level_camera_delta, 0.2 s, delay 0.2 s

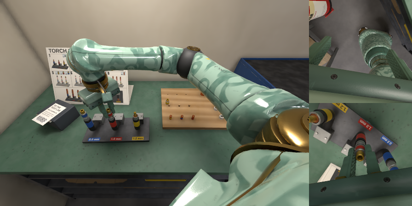R -169 350 314, 2 100 1, -65 2 -76, 19. L -409 214 -47, 0 100 0, 77 0 64, 110. Base. Head -40 44. Camera 512, 0 69 72, 100 0 0

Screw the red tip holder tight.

R501501499502602501481 L500500500 B500500500
